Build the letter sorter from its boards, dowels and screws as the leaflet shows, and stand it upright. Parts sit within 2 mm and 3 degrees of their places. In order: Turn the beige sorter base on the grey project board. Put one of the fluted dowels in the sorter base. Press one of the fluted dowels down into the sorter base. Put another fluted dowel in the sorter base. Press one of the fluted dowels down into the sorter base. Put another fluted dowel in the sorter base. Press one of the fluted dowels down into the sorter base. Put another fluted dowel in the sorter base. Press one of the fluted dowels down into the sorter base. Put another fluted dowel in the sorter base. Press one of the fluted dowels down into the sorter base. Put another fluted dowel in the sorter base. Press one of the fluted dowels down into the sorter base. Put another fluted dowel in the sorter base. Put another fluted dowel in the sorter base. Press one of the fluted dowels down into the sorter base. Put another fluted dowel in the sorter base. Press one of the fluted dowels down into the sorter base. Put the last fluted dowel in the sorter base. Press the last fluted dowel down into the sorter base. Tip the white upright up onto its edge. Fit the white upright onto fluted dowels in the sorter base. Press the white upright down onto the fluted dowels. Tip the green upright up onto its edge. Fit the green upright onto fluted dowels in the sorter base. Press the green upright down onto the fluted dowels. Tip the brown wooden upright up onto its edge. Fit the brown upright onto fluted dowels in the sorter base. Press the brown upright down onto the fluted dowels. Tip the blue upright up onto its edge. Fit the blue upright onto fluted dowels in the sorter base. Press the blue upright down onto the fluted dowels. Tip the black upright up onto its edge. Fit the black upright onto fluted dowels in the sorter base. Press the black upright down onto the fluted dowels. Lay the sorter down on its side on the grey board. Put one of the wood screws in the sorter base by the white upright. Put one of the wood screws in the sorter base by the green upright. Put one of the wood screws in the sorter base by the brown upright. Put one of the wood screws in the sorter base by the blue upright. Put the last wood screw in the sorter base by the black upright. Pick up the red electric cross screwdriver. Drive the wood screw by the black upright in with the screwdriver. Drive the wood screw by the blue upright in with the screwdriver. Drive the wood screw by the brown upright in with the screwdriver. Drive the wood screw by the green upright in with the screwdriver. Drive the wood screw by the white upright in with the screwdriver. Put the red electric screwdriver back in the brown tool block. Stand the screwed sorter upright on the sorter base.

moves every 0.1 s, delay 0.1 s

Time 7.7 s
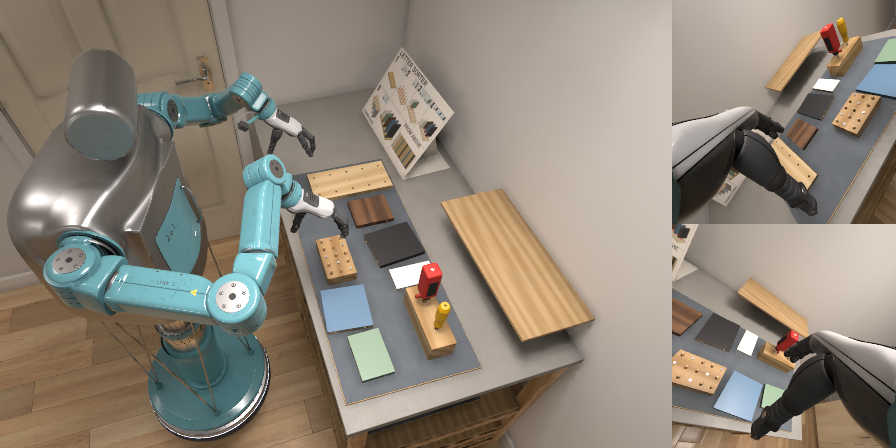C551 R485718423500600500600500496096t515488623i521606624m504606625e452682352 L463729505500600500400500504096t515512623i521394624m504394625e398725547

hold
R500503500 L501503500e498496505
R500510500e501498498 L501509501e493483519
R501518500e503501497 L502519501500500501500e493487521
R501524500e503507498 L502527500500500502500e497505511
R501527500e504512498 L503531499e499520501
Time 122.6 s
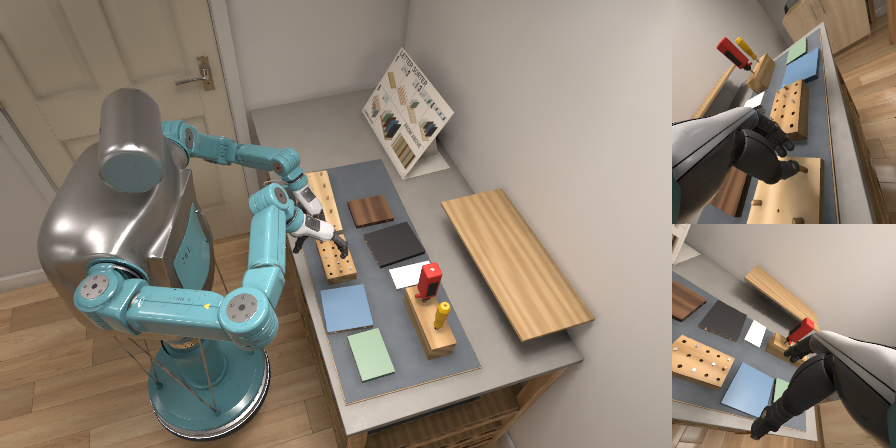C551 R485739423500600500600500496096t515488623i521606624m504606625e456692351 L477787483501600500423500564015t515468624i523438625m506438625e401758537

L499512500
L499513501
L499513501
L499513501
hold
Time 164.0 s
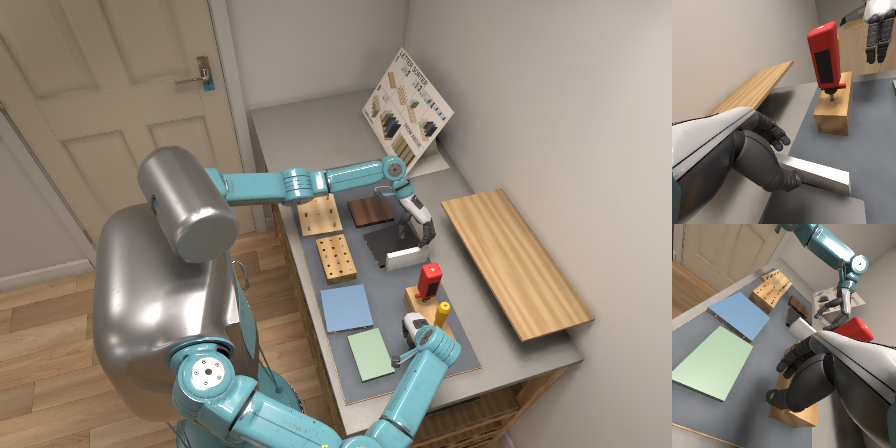C551 R542773377500600500492500600030t515525625i521569625m504569626e504724296 L552773457490596473413505550044t515483625i521424625m504424625e467734473

L497501497508514490500
L497501497508514490500
L497501497509514491500
L498500497509514491500
L497501497509514491500
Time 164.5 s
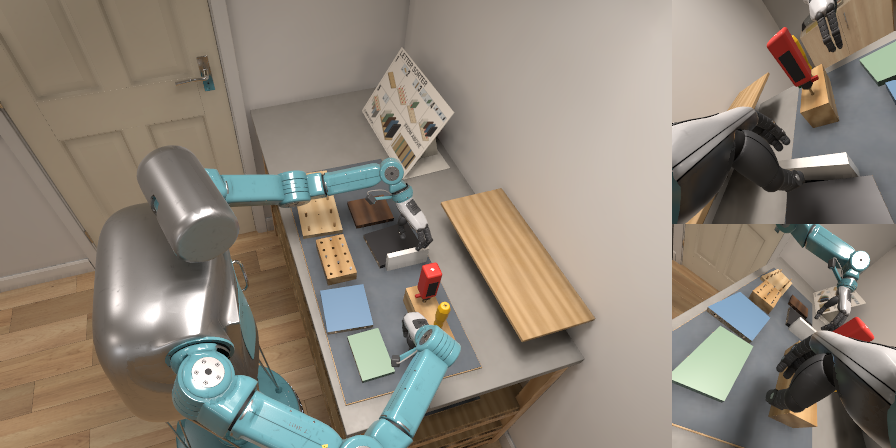C551 R542773377500600500492500600030t515525625i521569625m504569626e505724296 L551773456503599490431509571044t515483625i521424625m504424625e465737474

L497501497508514490500
L497501497508515490500
L497501498509515491500
L497502498509514491500
L497502498508513491500
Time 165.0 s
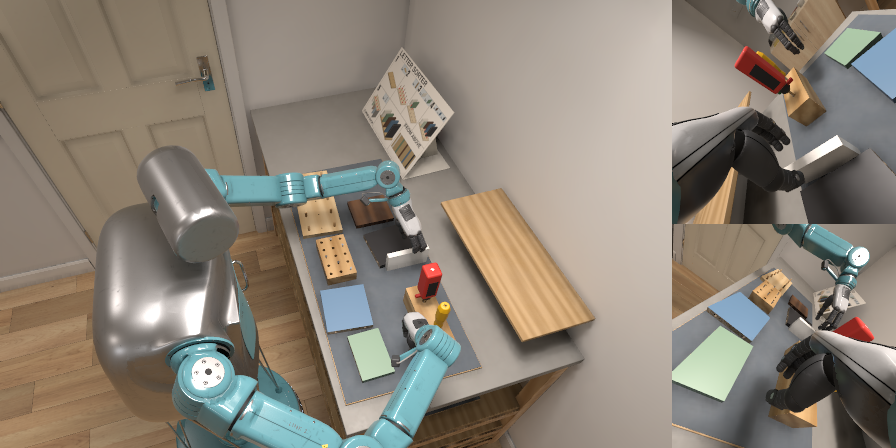C551 R542773377500600500492500600030t515525625i521569625m504569626e505724296 L550774455520598503454507588044t515483625i521424625m504424625e463740475

L497503498508513491500
L498505498506510493500
L499508499504507495500
L500508500
L500507500501501499500
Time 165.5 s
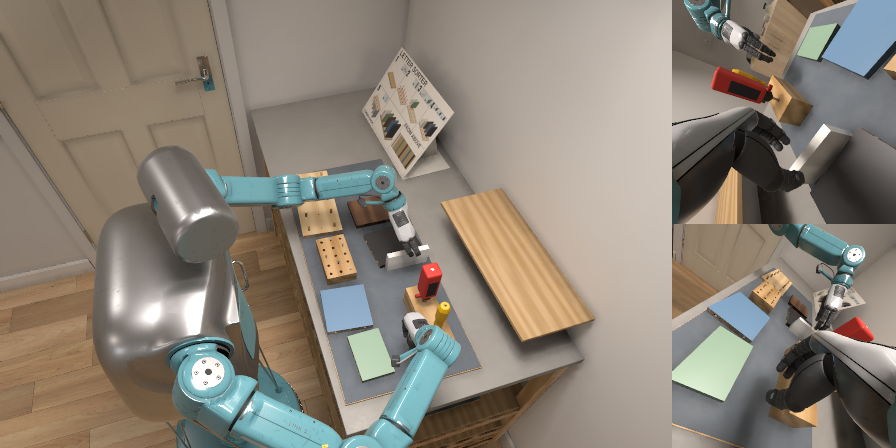C551 R542773377500600500492500600030t515525625i521569625m504569626e505724296 L549776455535593510473500596044t515483625i521424625m504424625e460742477

hold
hold
L500500500
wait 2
L500503500500501500500
L499506500
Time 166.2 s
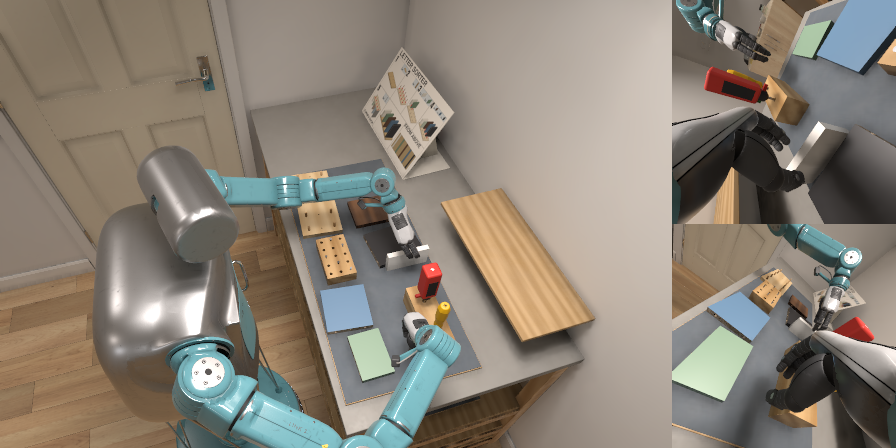C551 R542773377500600500492500600030t515525625i521569625m504569626e505724296 L549778455536593510474500596044t515483625i521424625m504424625e459743476

L499509499
L499512499
L500514500
L500513500
L500510500
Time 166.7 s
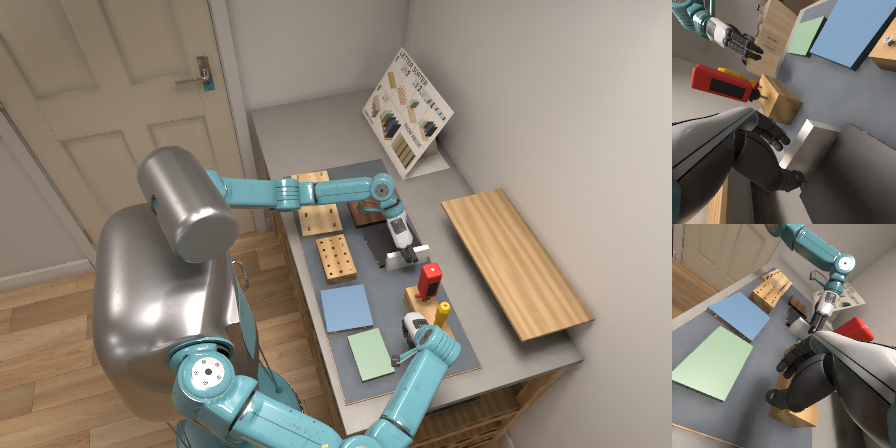C551 R542773377500600500492500600030t515525625i521569625m504569626e505724296 L549784455536593510474500597044t515483625i521424625m504424625e459745475

L500508500
hold
hold
hold
Lt500494500i500505500m500505500
L500500500
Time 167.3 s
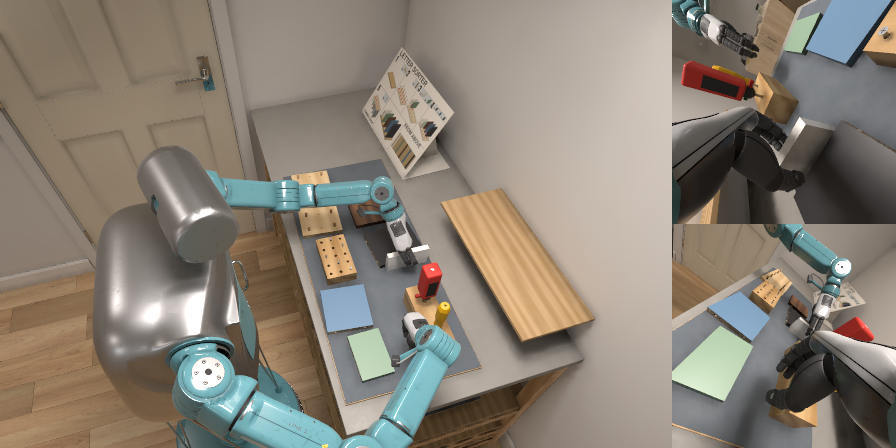C551 R542773377500600500492500600030t515525625i521569625m504569626e505724296 L549786455536593510474500597044t515483625i521424625m504424625e459746475

Li500505500m500505500
Lt500495500i500505500m500505500
Lt500495500i500505500m500505500
Lt500495500i500505500m500505500
Lt500495500i500506500m500505500
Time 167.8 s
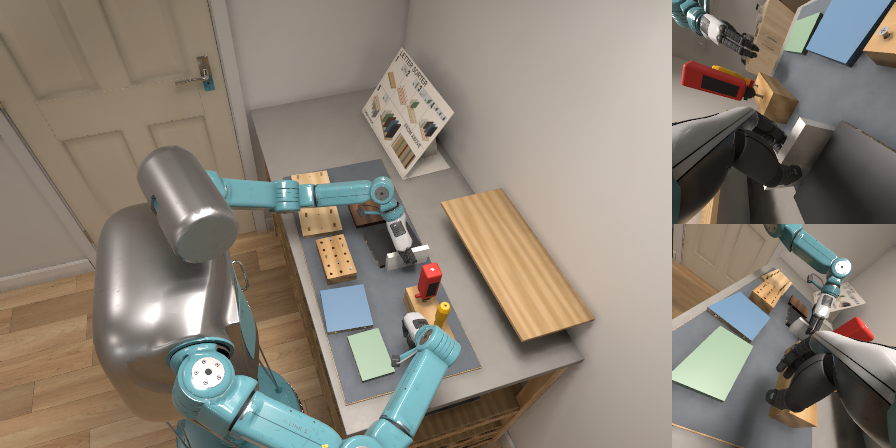C551 R542773377500600500492500600030t515525625i521569625m504569626e505724296 L549786455536593510474500597026t515474625i521433626m504433625e459746475

Lt500495500i500506500m500505500
Lt500495500i500506500m500505500
Lt500494500i500506500m500505500
Lt500494500i500501500m500505500
Lt500496499i500504499m500501500
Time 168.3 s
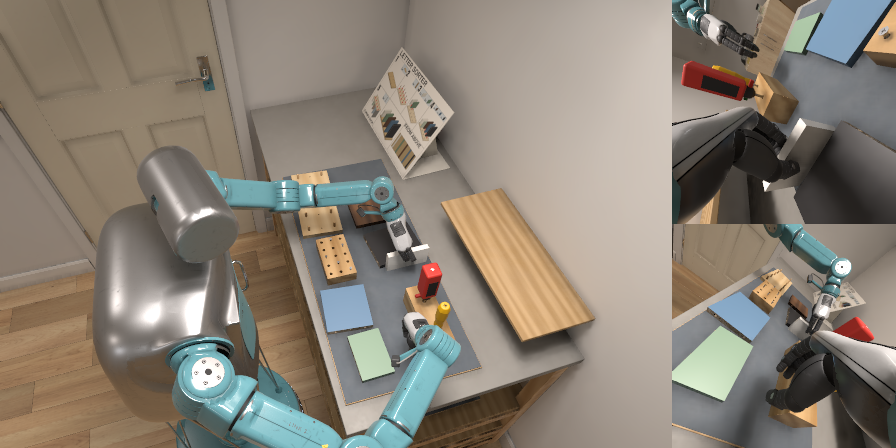C551 R542773377500600500492500600030t515525625i521569625m504569626e505724296 L549786454536593510474500597013t515468625i521440626m504440625e459746475

Lt501488496i499509497m500502498
Lt502481493i499514495m500505497
Lt502478492i499515494m500506497
Li499516494m500508497
Lt502479492
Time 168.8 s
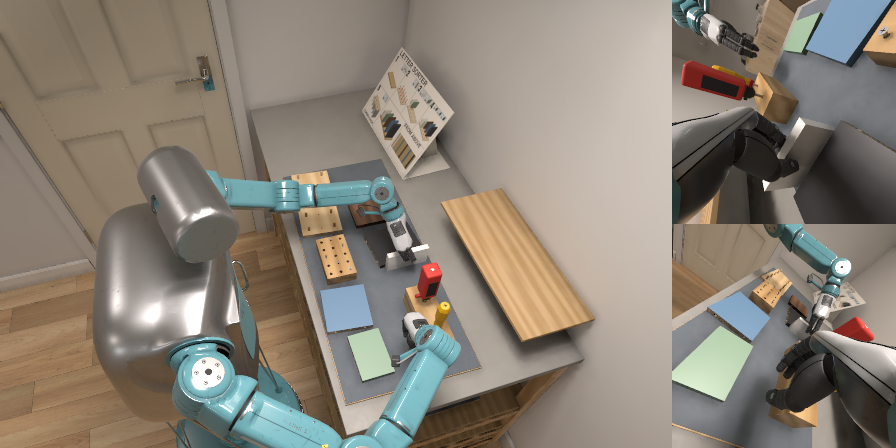C551 R542773377500600500492500600030t515525625i521569625m504569626e505724296 L549786455536593510474500597011t515466625i521440626m504440625e459746475

hold
hold
hold
L500494500
L500488500
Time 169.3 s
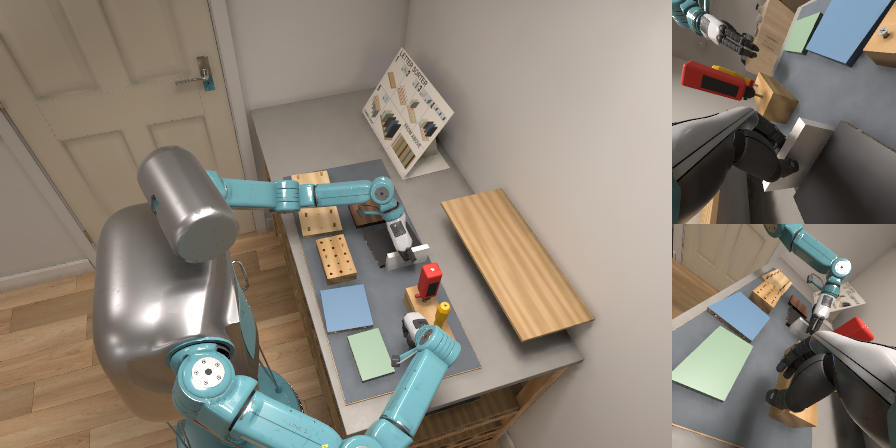C551 R542773377500600500492500600030t515525625i521569625m504569626e505724296 L549786454536593510474500597010t515466625i520441626m504440625e459746475

L500485500
L500485500
L500486500
L500486500
L500483500
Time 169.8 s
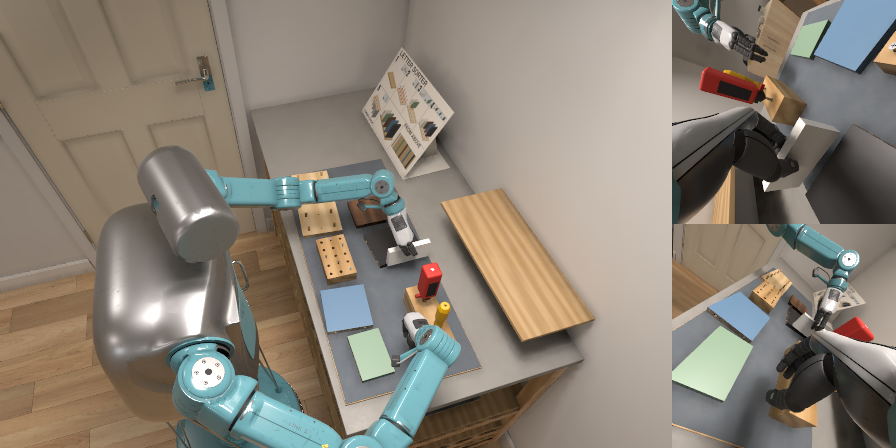C551 R542773377500600500492500600030t515525625i521569625m504569626e505724296 L549779454536593510474500597010t515466625i520441626m504440625e459744476

L500480500
L500482500
L500486500
L500492500
hold
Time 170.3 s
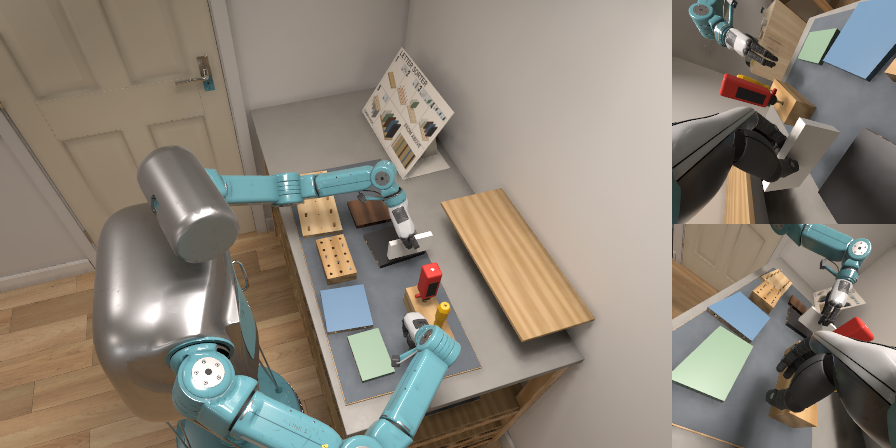C551 R542773377500600500492500600030t515525625i521569625m504569626e505724296 L549770454536593510474500597010t515466625i520441626m504440625e460741477

hold
B500501500
B500506500
B500514500
B500524500
R500500502 B500533500
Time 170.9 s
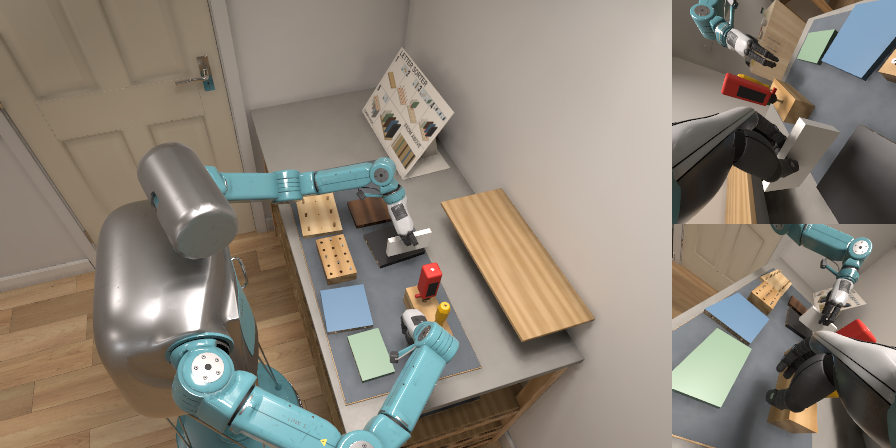C551 R541773381500600500492500600030t515525625i521569625m504569626e504724299 L548770458536593510474500597010t515466625i520441626m504440625e460741480

B500542500
B500549499
B501555499
B501560500
B500564500
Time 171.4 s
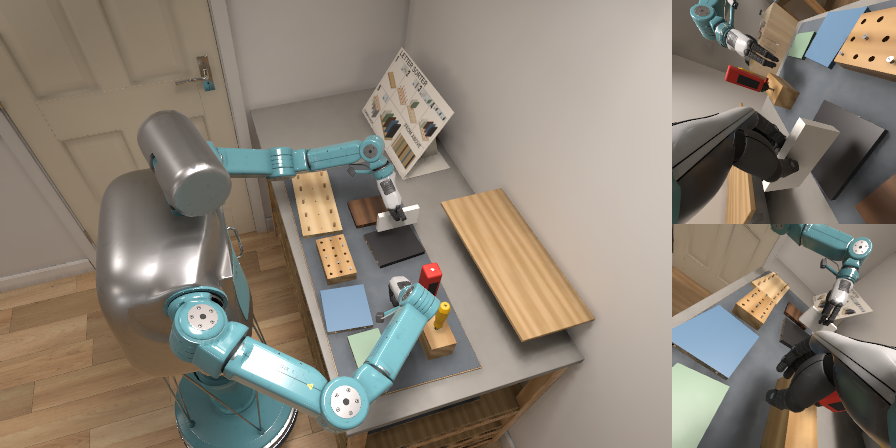C551 R535773406500600500492500600030t515525625i521569625m504569626e498724323 L542770483536593510474500597010t515466625i520441626m504440625e454741503

B500566500
B501567499
B501566499
B500563500
Lt501479492 B500559500
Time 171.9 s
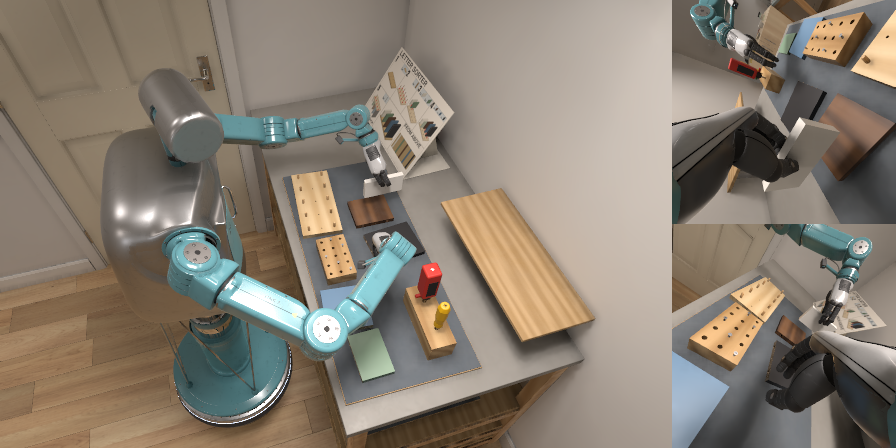C551 R526773442500600500492500600030t515525625i521569625m504569626e488724358 L533771519536593510475500597010t515466625i520441626m504440625e445741539

B500554500
B500548500
B501541500
B501532499
B500523500
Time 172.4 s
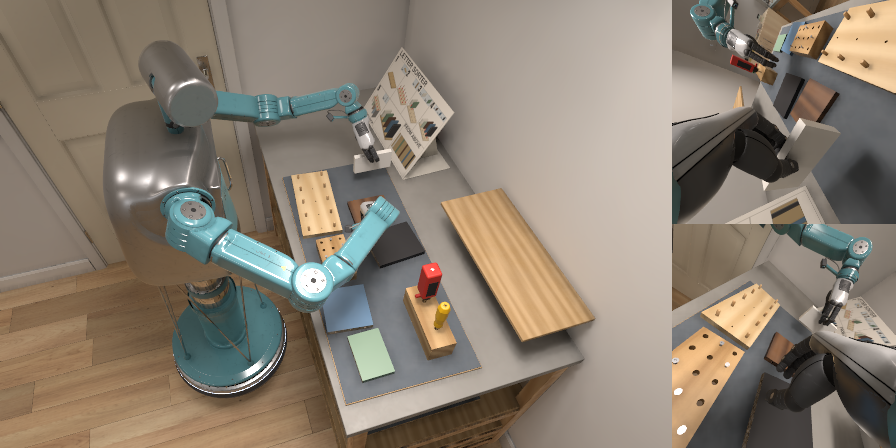C551 R519773468500600500492500600030t515525625i521569625m504569626e481724386 L526770546536593509475500597011t514466625i520441626m504440625e438741567

B500513500
hold
hold
hold
hold
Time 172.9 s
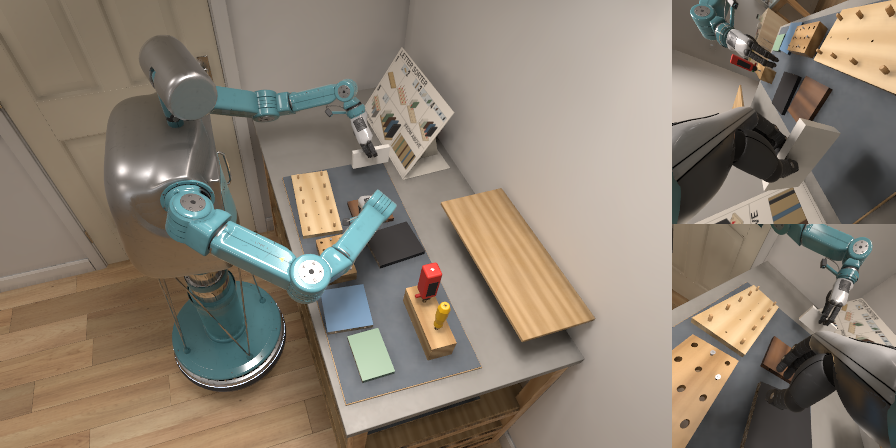C551 R518773472500600500492500600030t515525625i521569625m504569626e480724392 L525770550536593510475500597011t514466625i520441626m504440625e436741573

hold
hold
hold
R499502506499501501500 L493500499
R497504514498503502500 L484500499
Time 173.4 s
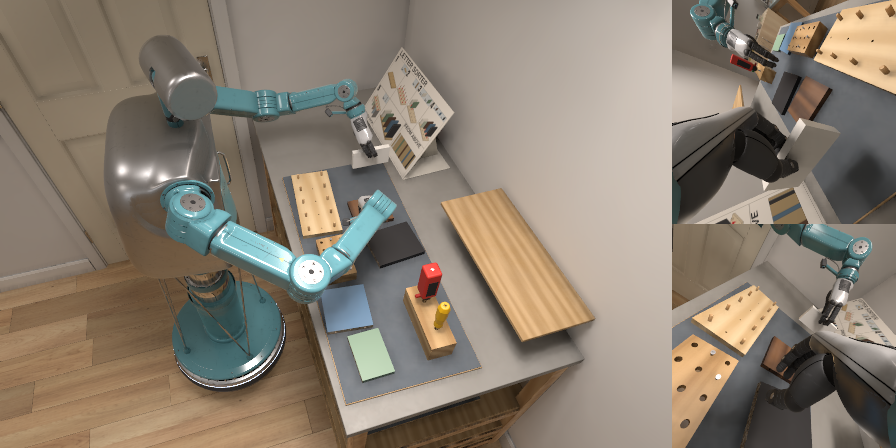C551 R518773473500600500492500600030t515525625i521569625m504569626e480724392 L525770550536593510475500597011t514466625i520441626m504440625e436741573

R495506526497505502500 L471500499500501500500
R493508535497506503500 L461500498500502500500
R491511542496507504500 L454501497
R490512546495508505500 L450501497499502500500
R490512547495509505500 L448500496
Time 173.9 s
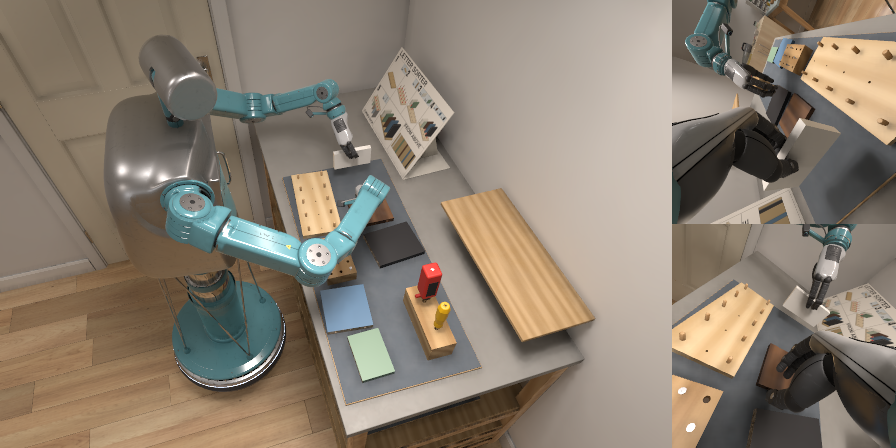C551 R514777489493600494502506600030t515525625i521569625m504569626e483725404 L506770549537592509476500597011t514466624i520441626m504440625e423748581

R490512547495509505500e503500546 L448500496500502501500
R491513547495509505500e500498549 L449501496500502501500
R491512547495509504500 L451502497499502501500
R491512544496508504500 L458503498499502501500
R492510539496507504500 L468505498
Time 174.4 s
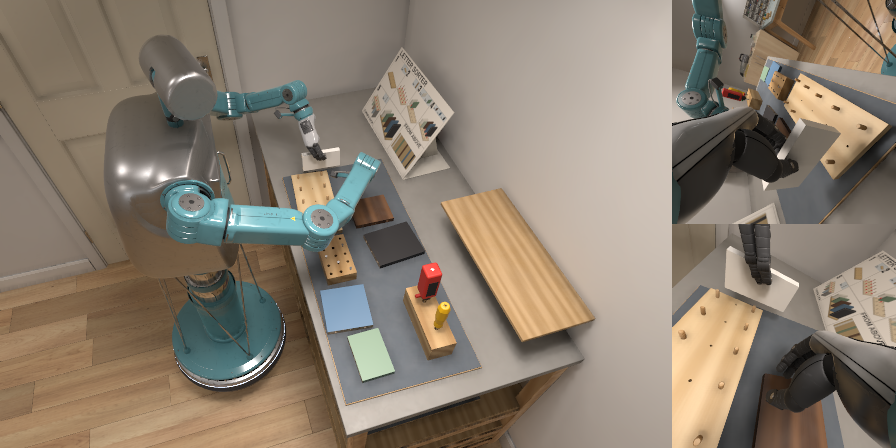C551 R509784514482597486517517597030t515525625i521569625m504569626e484726430 L480771547537593508480500598011t514466624i520441626m504440625e401753590

R494508529497505503500 L481509498
R496505519498504501500 L491510499
R499503509 L497509500
L499506500
R500500500
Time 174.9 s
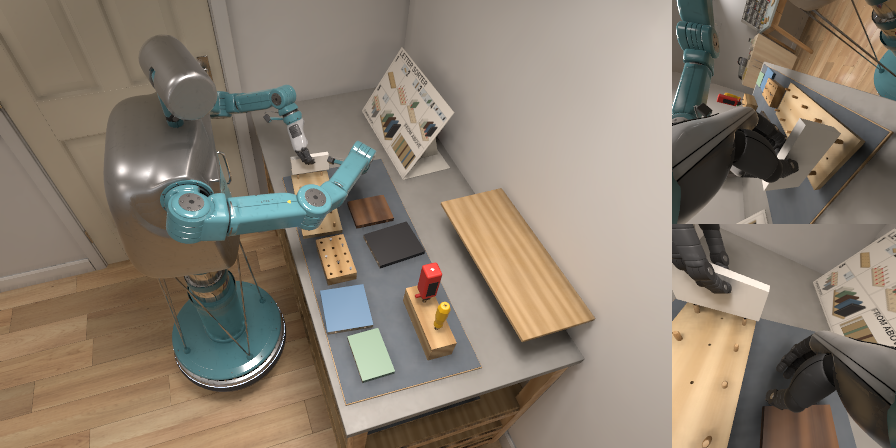C551 R506787525477596484524522595030t515525625i521569625m504569626e479726448 L472775546537593507480500598011t514466624i520441626m504440625e392754592

L500501500
hold
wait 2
L499500500500501500500
hold
L498501500
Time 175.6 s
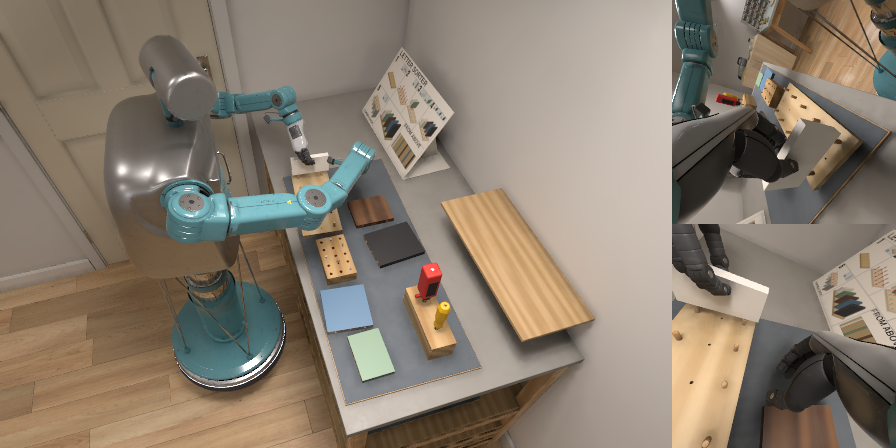C551 R506787525477596484524521595030t515525625i521569625m504569626e479726447 L472776546537593507481500598011t514466624i520441626m504440625e391754592

L498501499500501500500
hold
hold
hold
L500501500
L500502501
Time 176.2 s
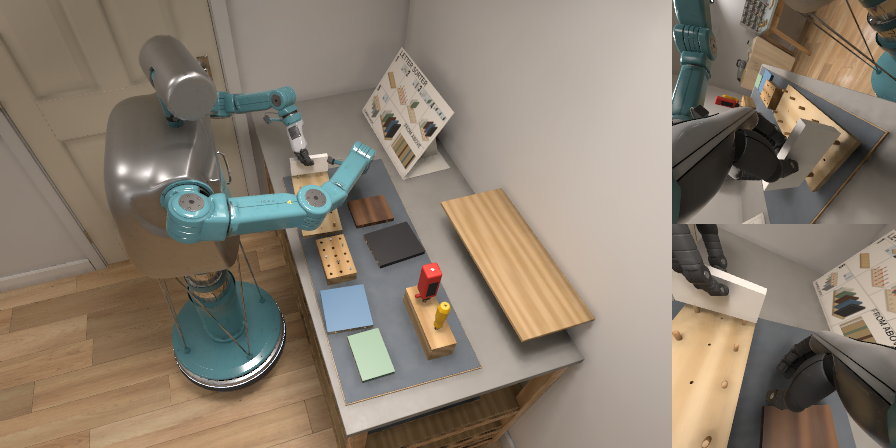C551 R506787525477596484524521595030t515525625i521569625m504569626e479726447 L472776546537593507482500598011t514466624i520441626m504440625e391754592

L500503500
L500504500
L500506500
L500507500
L500506500
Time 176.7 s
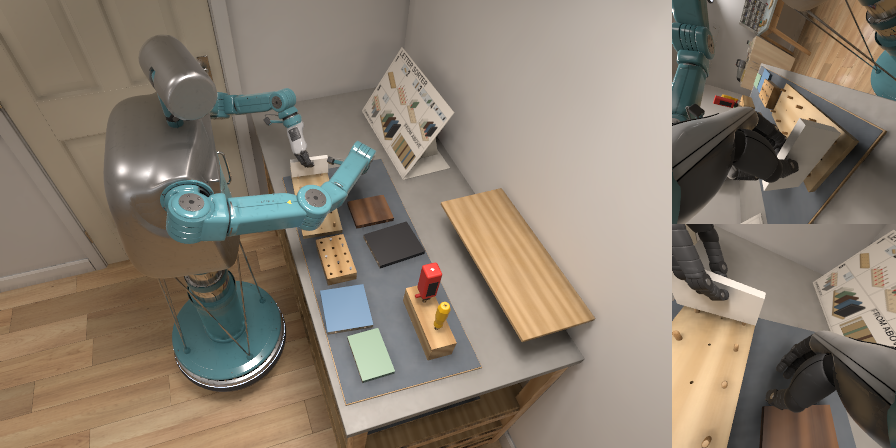C551 R506787525477596484524521595030t515525625i521569625m504569626e479726447 L472778546537593506482500598010t514466624i520441626m504440625e390754592

L500507501
hold
hold
hold
R495496504501499499500 L500503500t501489497i500508498m500504499
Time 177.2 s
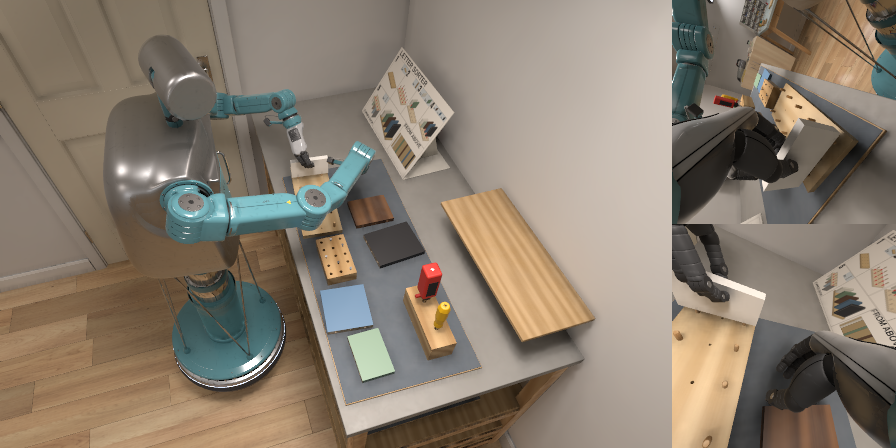C551 R506787525477596484524521595030t515525625i521569625m504569626e479726447 L472779546537592506482501598010t514466624i520441626m504441625e390754591

R488490509503497497500 L500500500t501500500i500501500m500501500
R479483515505495495500 L500500500500500500500t500501500i500499500m500499500
R471477520506494493500 L500499501t500501500i500498500m500498500
R465472525507493492500e504489498 L500493501t500501500i500498500m500497500e502501499
R464472526508493491500e503487502 L500486500t500502500i500497500m500497500
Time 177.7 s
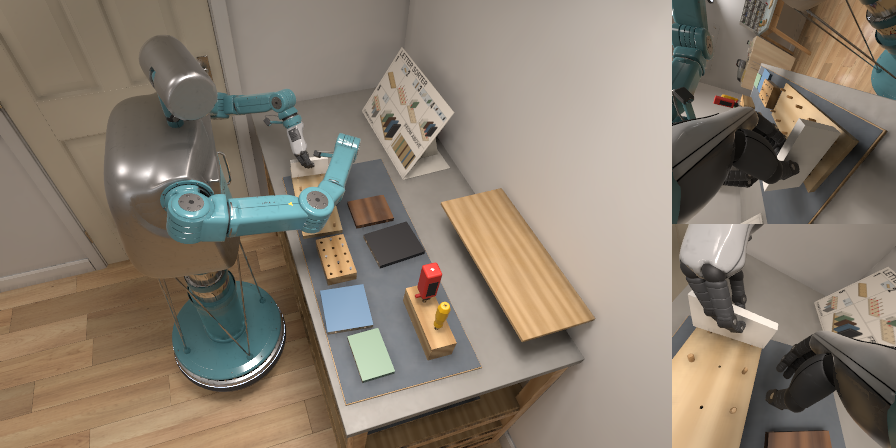C551 R496779532487599490518512598030t515525625i521569625m504569626e481725445 L472778546537593506482500598015t514469625i520439626m504438625e390754591

R467476523507493492500 L500482500t500507499i500492499m500492499
R471482519506494494500 L500482500t501507500m500494500
R480492513504496496500 L498489501500500503500t501505500
R489501508502498498500 L495495502499500506500
R496506503501499499500 L492499504498499510500i501500500
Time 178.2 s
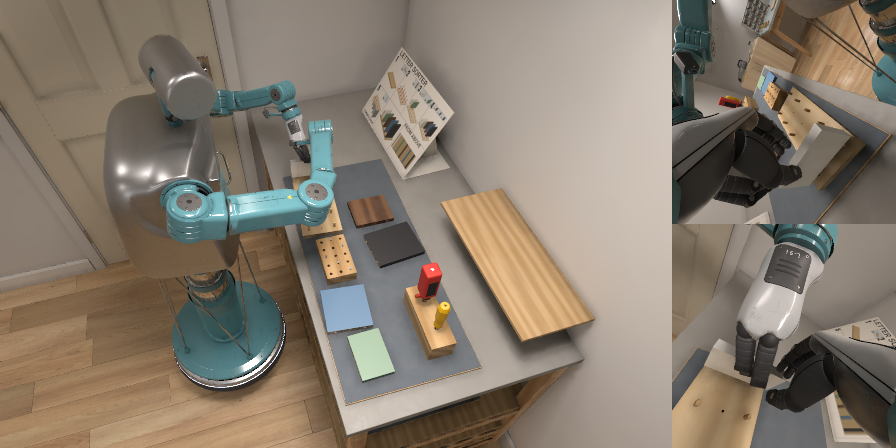C551 R482770543499600499509501600030t515525625i521569625m504569626e481720447 L471771547535593506482500598030t515476625i520431625m504431625e393752592

R499506501 L489499505498499513500
L487499505497500515500
L487500505497500515500
L488501505497499515500
L490501504498499513500
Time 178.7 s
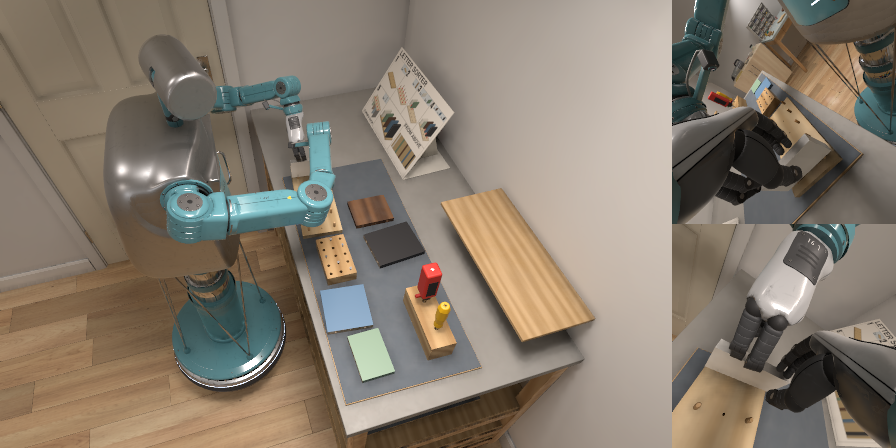C551 R482772543500600500508500600030t515525625i521569625m504569626e481721447 L464771549511599502481500598030t515476625i521431625m504431625e396750594

L493502503499500509500
R500501499 L496503502
R500505499 L498506501500500502500
R500508500 L500508500
R501510500 L500510500
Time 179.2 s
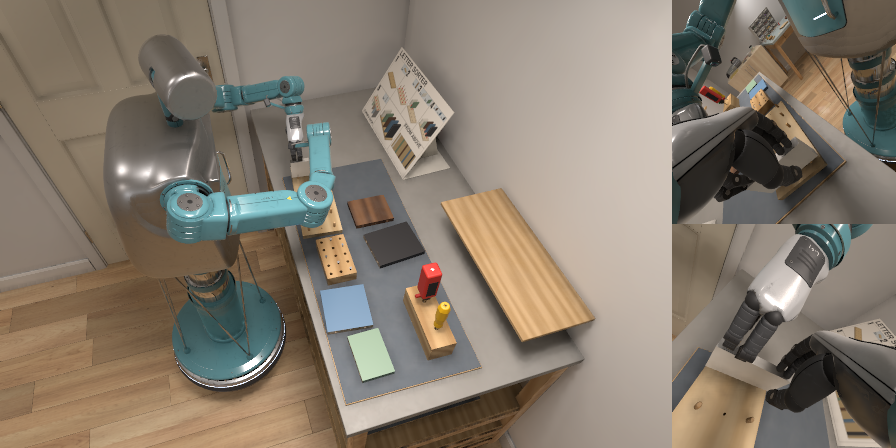C551 R482772543500600501508499600029t515525625i521569625m504569625e481722447 L461772550500600500481500598030t515476625i521431625m504431625e397749595

R501514499 L500513501500500500500m500499500
R501516499 L500515502
R501518498i500501501m500502501 L500517502m500497501
R501520498i500502501m500503501 L500519503i499498502
R501521498 L500521503i499497502
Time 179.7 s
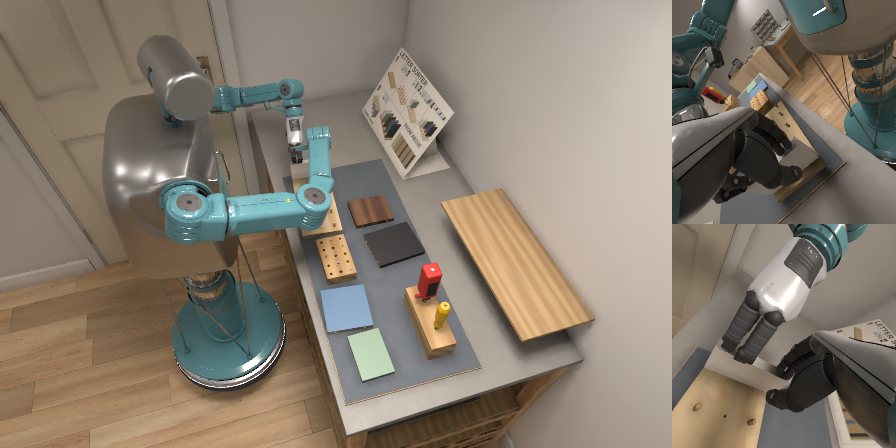C551 R482775544500600503508497600028t515525625i521568624m504567624e480724447 L461775549501600498481502598028t515476625i521433624m504433624e396750594

R501520497i501503502m500504502 Lm501496501
Li500495503m501496502
Ri501504502m500505502
Li500493503m500496502
R501518498i501505502 L500518504i500492502
R501519498m499505502 L500519504
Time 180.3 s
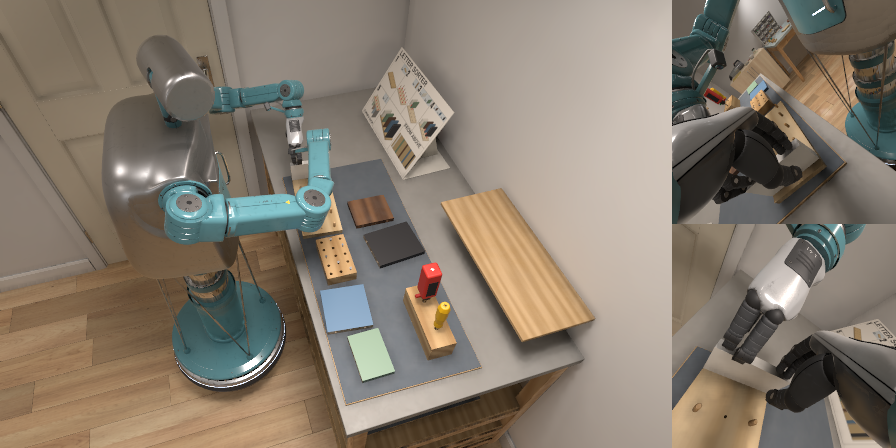C551 R482775544500600504508496600028t515524625i521567625m504568625e480725446 L461775549501600497481503598029t515476625i521434625m505431625e395750594

R501521498 L500521504i500491502m499497501
R501523497i501506502m500505502 L501522504i500491502
R501524497m500505502 L501523504i500490502
R501524497i501507502 L501524504
Ri500508502m500505502 Li500489502
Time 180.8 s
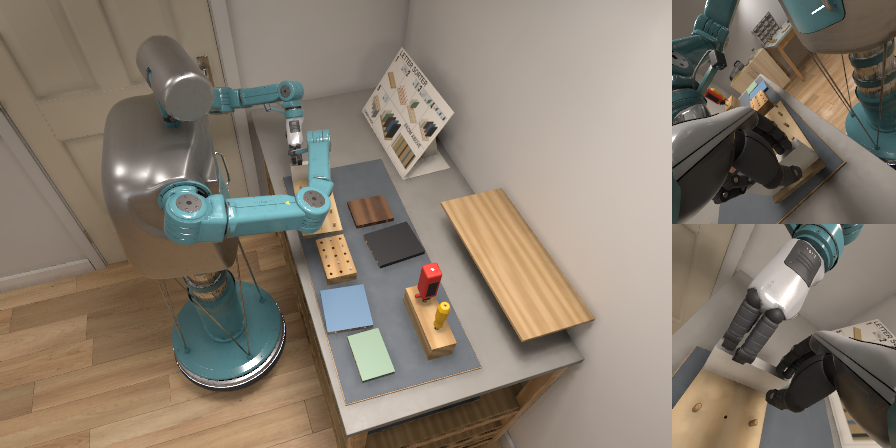C551 R482776544500600505508495600029t515524625i521567625m504569625e480726446 L461776549501600497481503598029t515476625i521434625m504431625e395750594

L500522504i500488502
hold
Ri501509502 Li500487503
hold
Ri501510502 Li501486503
